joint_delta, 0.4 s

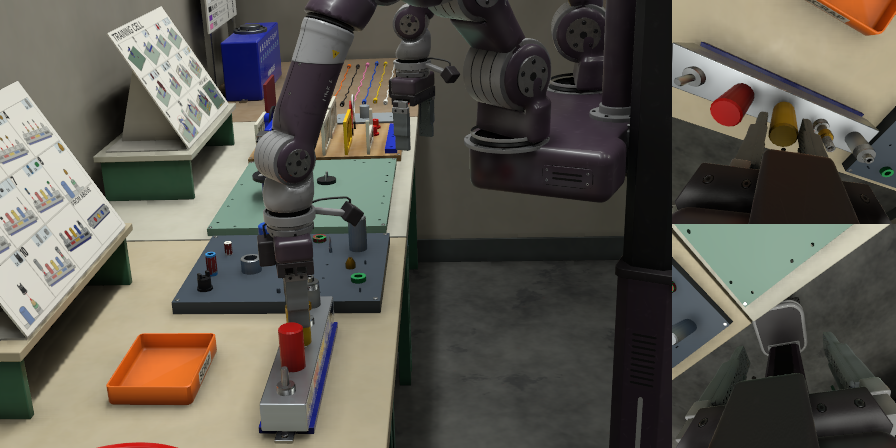R joints -20 11 30 113 0 26 20, 351 -80 155, 0 0 -100, 0 -100 0, 94. L joints 64 31 33 89 0 27 -27, 232 545 79, 0 0 -100, 61 -79 0, 40. Torso joints 803. Base. Camera -443 1526 648, 49 -80 -35, -86 -50 -6

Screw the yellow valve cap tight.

L500501500499500502982500 B500500500
